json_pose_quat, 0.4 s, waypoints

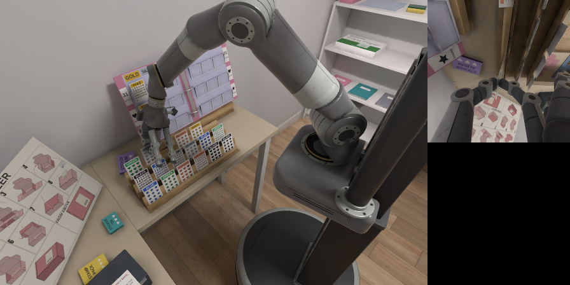R 619 247 908, 8 37 -93, -98 22 0, 0, tips 0 -12 176, 30 116 164, 0 9 178, -30 116 164. Base. Camera 8 639 1558, 44 -58 -68, -81 -59 -3
{"arm": {"position": [0.619, 0.247, 0.908], "rotation": [0.150, -0.615, 0.765, 0.120], "gripper": 0.000, "thumb": [0.000, -0.012, 0.176], "index": [0.030, 0.116, 0.164], "middle": [0.000, 0.009, 0.178], "ring": [-0.030, 0.116, 0.164]}, "base": [0.000, 0.000, 0.000]}

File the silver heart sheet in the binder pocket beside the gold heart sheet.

{"arm": {"position": [0.623, 0.236, 0.985], "rotation": [0.161, -0.621, 0.760, 0.103], "thumb": [0.000, -0.010, 0.174], "index": [0.030, 0.111, 0.167], "middle": [0.000, 0.004, 0.176], "ring": [-0.030, 0.107, 0.170]}, "base": [0.000, 0.000, -0.001]}
